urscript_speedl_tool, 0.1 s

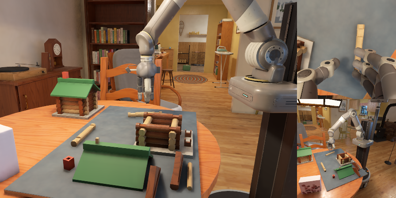R -5 276 1022, 1 100 -1, -11 1 99, 29, tips 0 -28 176, 30 25 178, 0 25 177, -30 26 178. Base. Camera 404, 0 27 96, 100 -2 0

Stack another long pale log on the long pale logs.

speedl(in_tool([-0.007, 0.098, 0.102, 0.00, 0.00, 0.00]), a=5)
rq_move(206)
set_thumb([0.000, 0.000, 0.000])
set_index([0.000, 0.000, 0.000])
set_middle([0.000, 0.000, 0.000])
set_ring([0.000, 0.000, 0.000])
set_base([0.000, 0.000, 0.00])
